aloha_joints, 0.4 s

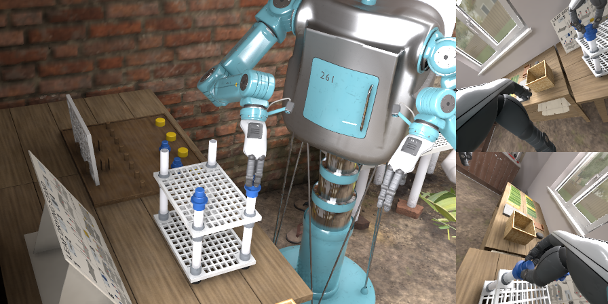R joints 54 15 -49 102 34 -85 27, 517 -20 281, 2 2 -100, 86 51 3, 16, tips 15 30 125, 21 61 126, 4 62 125. L joints 20 43 -6 144 38 -107 38, 387 272 310, 0 0 -100, -100 0 0, 96, tips 15 12 123, 21 -106 124, 4 -106 125. Torso joints 357. Base. Camera 1481 524 1037, -71 -46 -53, -58 81 7
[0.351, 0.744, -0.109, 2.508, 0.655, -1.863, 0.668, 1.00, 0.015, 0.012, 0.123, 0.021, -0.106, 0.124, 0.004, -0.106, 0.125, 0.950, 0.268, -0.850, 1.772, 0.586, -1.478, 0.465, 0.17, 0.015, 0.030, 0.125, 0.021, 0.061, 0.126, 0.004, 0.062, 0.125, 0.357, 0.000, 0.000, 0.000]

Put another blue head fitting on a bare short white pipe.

[0.351, 0.744, -0.109, 2.508, 0.655, -1.863, 0.668, 1.00, 0.015, 0.012, 0.123, 0.021, -0.106, 0.124, 0.004, -0.106, 0.125, 0.948, 0.268, -0.851, 1.770, 0.584, -1.474, 0.464, 0.24, 0.014, 0.027, 0.125, 0.022, 0.065, 0.126, 0.004, 0.065, 0.125, 0.357, 0.000, 0.000, 0.000]
